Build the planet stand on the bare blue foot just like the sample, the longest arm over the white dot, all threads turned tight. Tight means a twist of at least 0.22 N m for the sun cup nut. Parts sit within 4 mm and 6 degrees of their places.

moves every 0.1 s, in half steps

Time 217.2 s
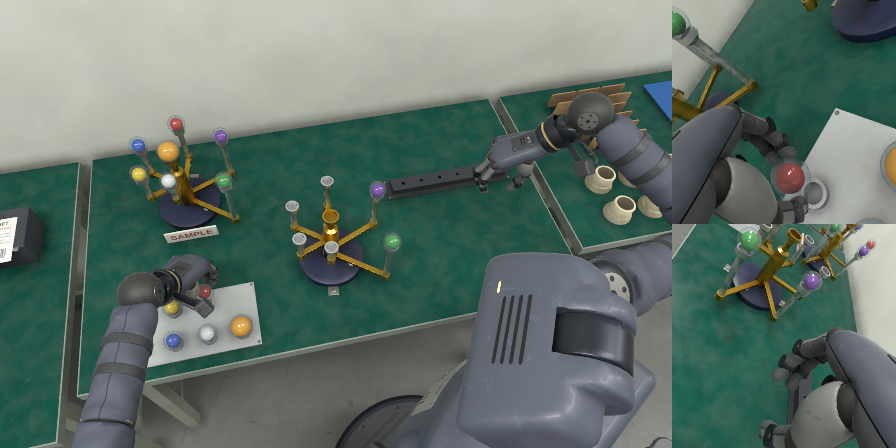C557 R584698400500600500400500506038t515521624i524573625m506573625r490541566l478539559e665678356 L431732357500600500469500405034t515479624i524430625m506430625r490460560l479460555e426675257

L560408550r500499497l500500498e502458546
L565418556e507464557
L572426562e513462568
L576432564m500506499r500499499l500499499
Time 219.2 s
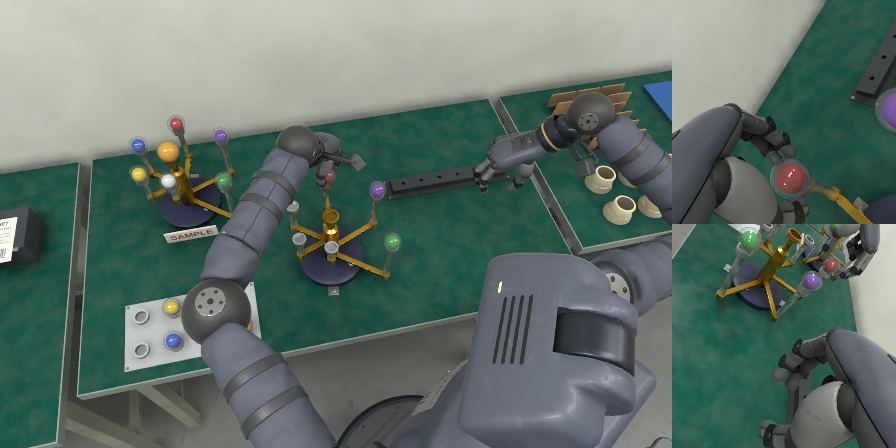C557 R584698400500600500400500506038t515521624i524573625m506573625r490541566l478539559e664679356 L496704411500600500469499405038t515481624i524428626m506428626r490458556l478459551e458658315

L500500500t500504500i500496500m500496500
Li500495500m500494500r500501502l500501503
Lr500501506
Lm500498499r500501505l501502506
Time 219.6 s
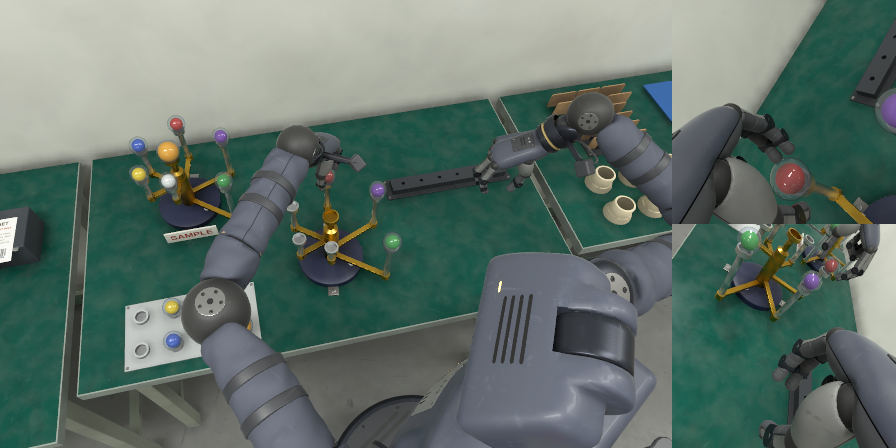C557 R584698400500600500400500506038t515521624i524573625m506573625r490541566l478539559e664679356 L496704412500600500469500405046t515484624i524423626m507423626r490459557l478459552e458658315

Ll501501503
Lr500500502
Lr500500502l500500502
Lr500500502
Lr500500502
Lr500500502l501500502
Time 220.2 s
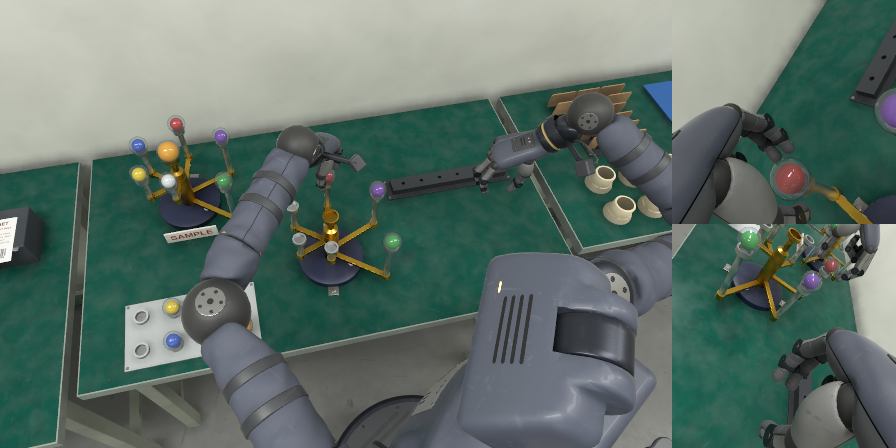C557 R584698400500600500400500506038t515521624i524573625m506573625r490541566l478539559e664679356 L496704412500600500469499405048t515485624i524422626m506422625r490459564l478461558e458658315

L500496500r500500502
L499472498
L496448497
L486444487
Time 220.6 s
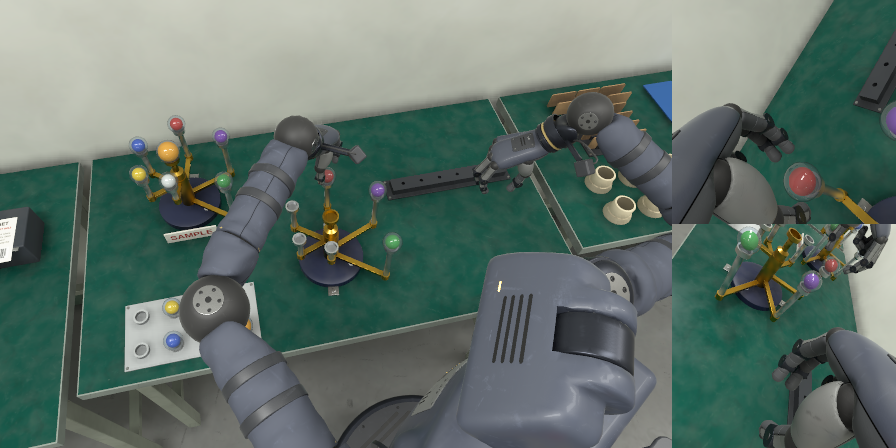C557 R584698400500600500400500506038t515521624i524573625m506573625r490541566l478539559e664679356 L495696411500600500468500405048t515485624i524422626m507422625r490459566l479461559e458655315

L471454470
L445474445
L422494423
L412508413
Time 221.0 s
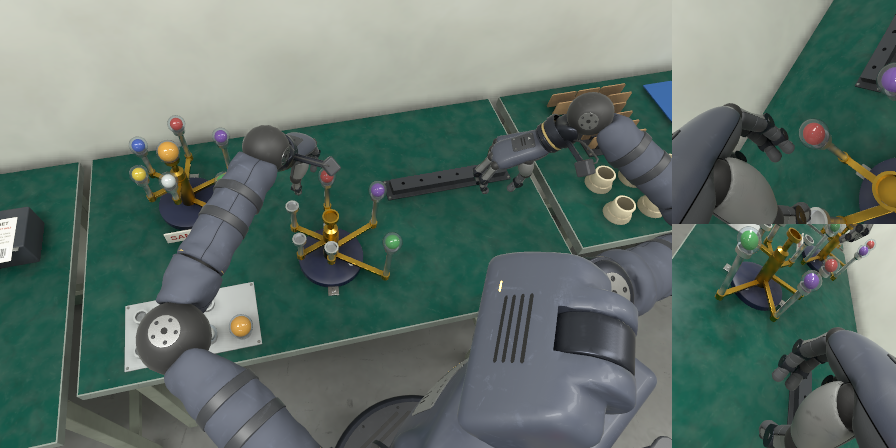C557 R584699400500600500400500506038t515521624i524573625m506573625r490541566l478539559e664679356 L484692400500600500469500405048t515485624i524422626m507422625r490459566l479461560e446653304

L412518413e427514407
L413524414e437516404
Re500500500 L416528415e447522406
L416532415e455528408
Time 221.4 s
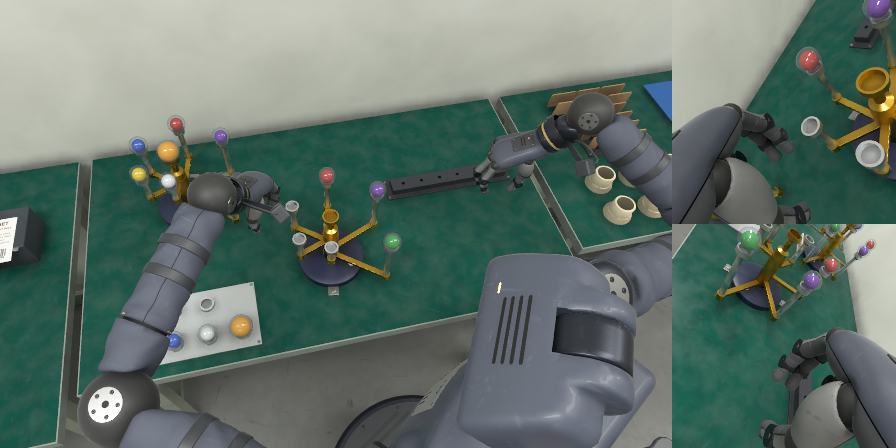C557 R584698400500600500400500506038t515521624i524573625m506573625r490541566l478539559e664679356 L462697379500600500469500405048t515485624i524422626m507422625r490459566l479461560e432658283

L414534416e463524402
L416538415e471524405
L417538417e479528407
L418540421e486524413
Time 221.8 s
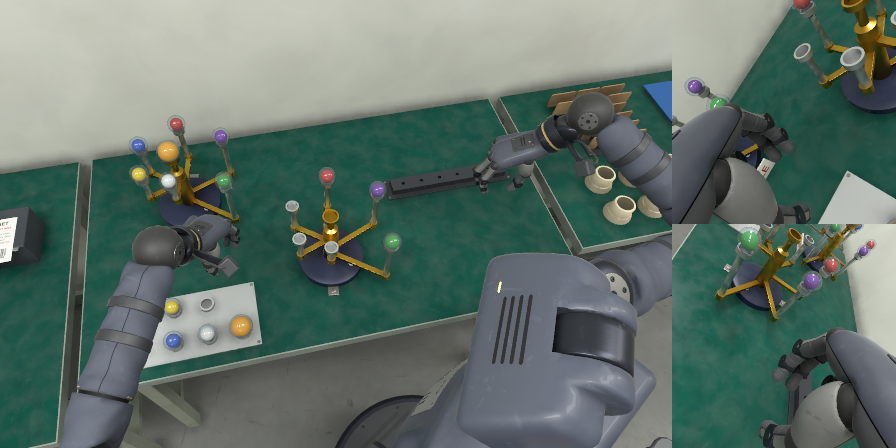C557 R584698400500600500400500506038t515521624i524573625m506573625r490541566l478539559e664679356 L444706360500600500469500405048t515485624i524422626m507422625r490459566l479461560e425663262

L418544421e492518414
L417548419
L420552420
L426560426
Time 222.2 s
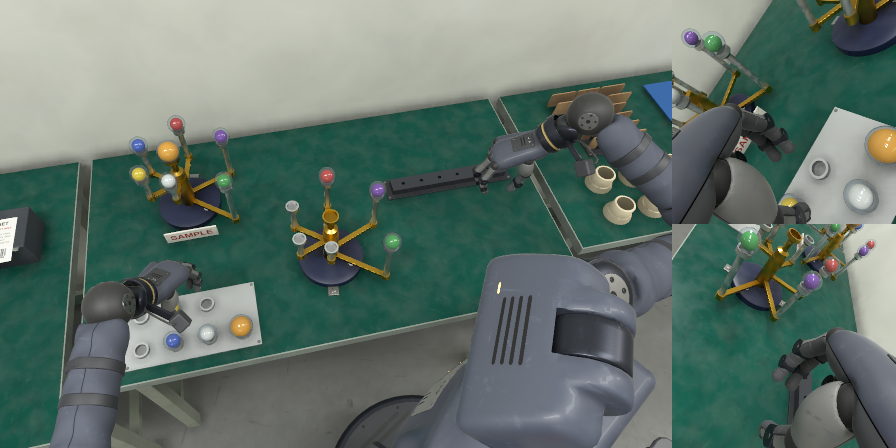C557 R584698400500600500400500506038t515521624i524573625m506573625r490541566l478539559e664679356 L426717342500600500469500405048t515485624i524422626m506422625r490459566l479461560e424668244

L432566434
L454560454
L476550476
L489530492
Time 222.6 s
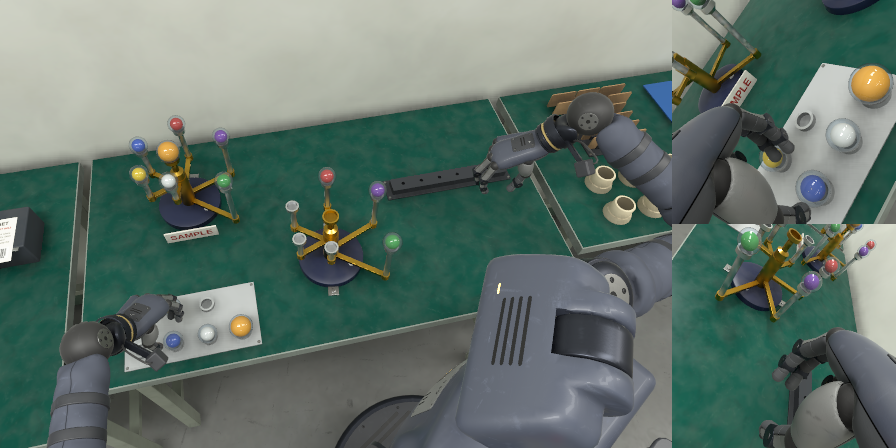C557 R584698400500600500400500506038t515521624i524573625m506573625r490541566l478539559e664679356 L417729333500600500469500405048t515485624i524422626m507422625r490459566l479461560e426673236

hold
hold
hold
hold
L502524499e501504502
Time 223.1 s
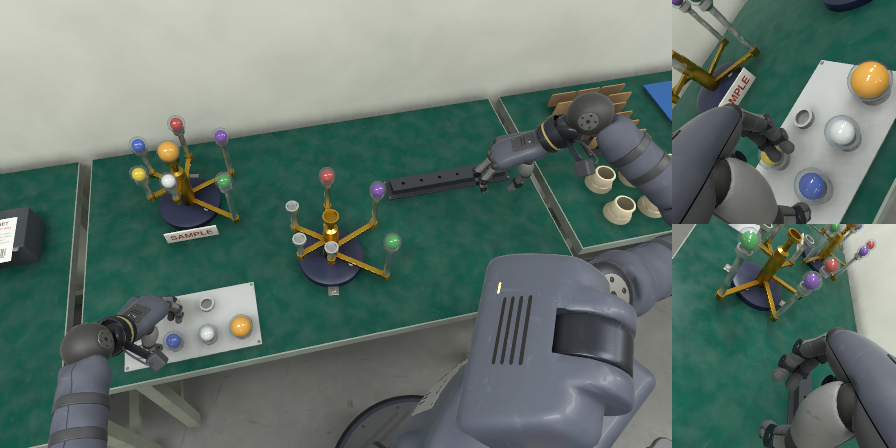C557 R584698400500600500400500506038t515521624i524573625m506573625r490541566l478539559e664679356 L417730334500600500469500405048t515485624i524422626m506422625r490459566l479461560e426674236

L502548499t500495500i500505500m500504500e502510504
L499552498e502514504
L499542498t500495500i500506500m500505500
L500524500t500496500i500506500m500505500
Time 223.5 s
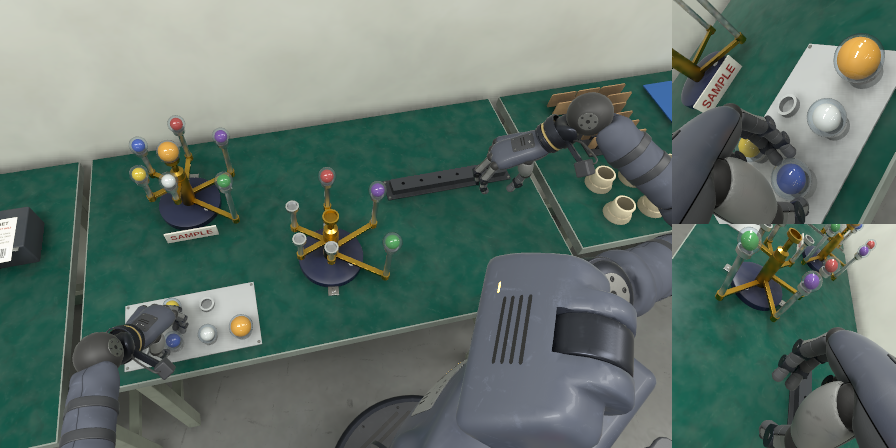C557 R584698400500600500400500506038t515521624i524573625m506573625r490541566l478539559e664679356 L417740333500600499469499405038t515480624i524428626m506427625r490459566l479461560e426677237

Lt500496500i500506500m500504500
L500500500t500501500i500501500m500505500
Lt500497499i499502499m500501499
Lt501491498i499504499m500502499r500500499l500500499
